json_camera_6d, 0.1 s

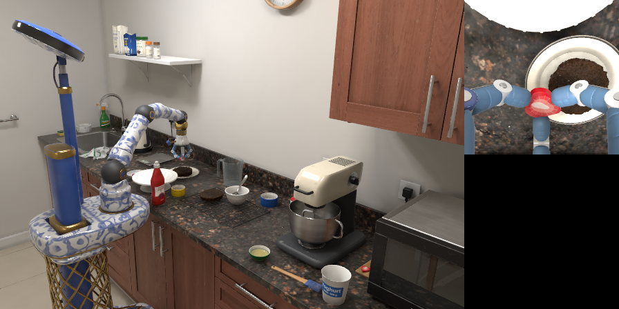R -291 27 2335, -1 95 30, -20 -29 93, 24, tips 0 -21 133, 17 10 133, -17 10 133. Base. Camera 871, 1 -95 -31
{"arm": {"position": [-0.291, 0.027, 2.335], "rotation": [-0.980, 0.049, -0.195, -0.200, -0.294, 0.934], "gripper": 0.024, "thumb": [0.000, -0.021, 0.133], "index": [0.017, 0.010, 0.133], "middle": [-0.017, 0.010, 0.133]}, "base": [0.000, 0.000, 0.000]}

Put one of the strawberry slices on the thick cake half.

{"arm": {"position": [-0.291, 0.027, 2.334], "rotation": [-0.980, 0.049, -0.195, -0.200, -0.295, 0.934], "gripper": 0.020, "thumb": [0.000, -0.019, 0.132], "index": [0.015, 0.009, 0.132], "middle": [-0.015, 0.009, 0.132]}, "base": [0.001, 0.022, -0.001]}
